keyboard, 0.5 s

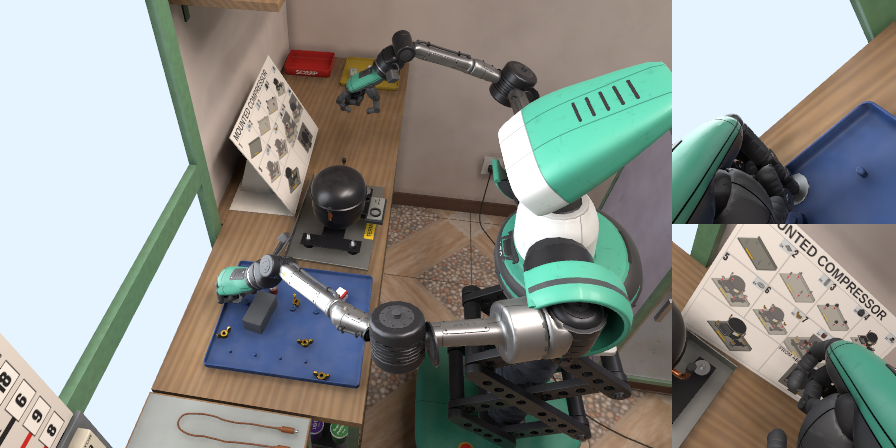R 64 810 1182, 1 100 -1, -99 1 14, 25, tips 16 19 107, 17 74 108, 6 44 74, -10 40 66, -22 39 59. L -245 1031 729, -15 99 4, 95 15 -26, 0, tips 21 -44 80, 18 -46 124, 6 -43 74, -10 -40 66, -22 -39 60. Base. Camera 1848, 0 73 69, 100 0 0

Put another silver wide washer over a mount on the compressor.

L> d2 w10 index -1 -2 0
